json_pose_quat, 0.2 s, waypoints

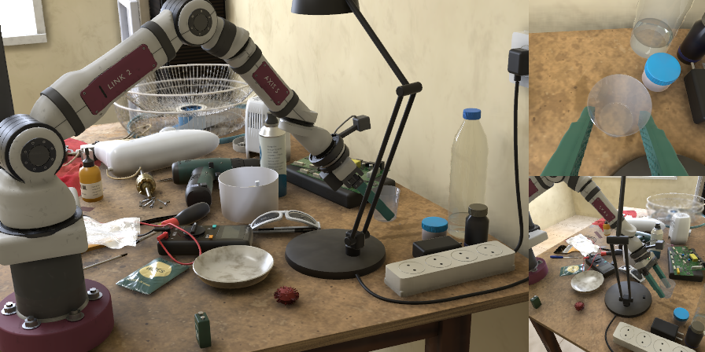R 603 127 53, 64 -6 -76, -9 -100 0, 46. Camera 26 -1007 584, 28 90 -34, 95 -31 -4
{"arm": {"position": [0.603, 0.127, 0.053], "rotation": [0.017, 0.938, -0.043, 0.344], "gripper": 0.046}}

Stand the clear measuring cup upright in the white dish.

{"arm": {"position": [0.588, 0.123, 0.067], "rotation": [0.016, 0.939, -0.044, 0.340], "gripper": 0.045}}
